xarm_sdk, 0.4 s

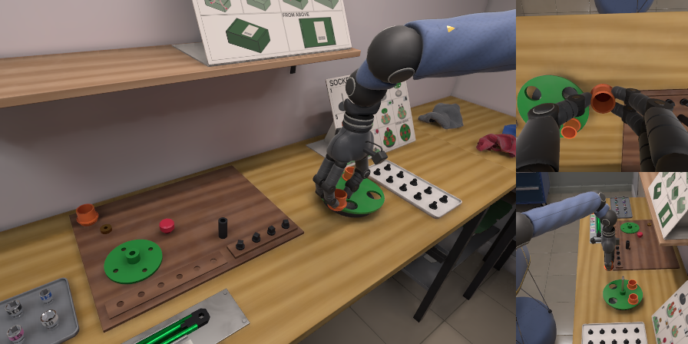R 685 -161 117, 0 1 -100, 0 100 1, 29, tips 0 -27 176, 15 25 178, -15 25 178. Base. Camera 262 327 574, 71 -43 -55, -48 -87 6
arm.set_servo_cartesian([685.3, -160.6, 116.9, 179.4, -0.3, -179.8])
arm.set_gripper_position(163)
arm.move_thumb(0.0, -26.8, 176.2)
arm.move_index(15.2, 24.9, 177.6)
arm.move_middle(-15.2, 25.0, 177.7)
base.move(0.0, 0.0, 0.0)

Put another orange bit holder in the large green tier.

arm.set_servo_cartesian([704.8, -262.9, 119.5, 179.9, -0.3, -179.8])
arm.set_gripper_position(80)
arm.move_thumb(0.0, -15.7, 172.9)
arm.move_index(15.2, 16.8, 175.3)
arm.move_middle(-15.2, 17.0, 175.3)
